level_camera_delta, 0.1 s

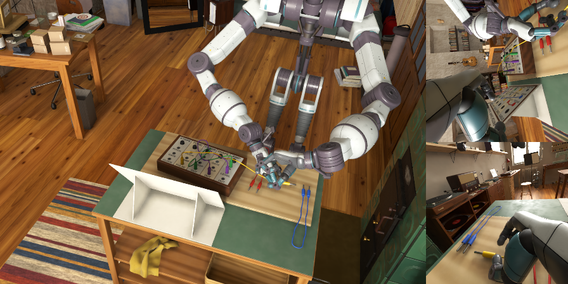R 353 1209 1150, 66 74 -12, -18 -1 -98, 12, tips 24 36 133, 26 81 135, 9 54 93. L 223 984 938, -75 53 -41, 48 0 -88, 35, tips 23 -19 140, 23 -96 141, 9 -54 92. Base. Camera 2044, 3 66 75, 100 -4 0

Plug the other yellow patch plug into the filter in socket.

R504502499500501499499t500500500i500499500m500501500 L500500500500500500501t500500500i500500499m500500500 B500500500
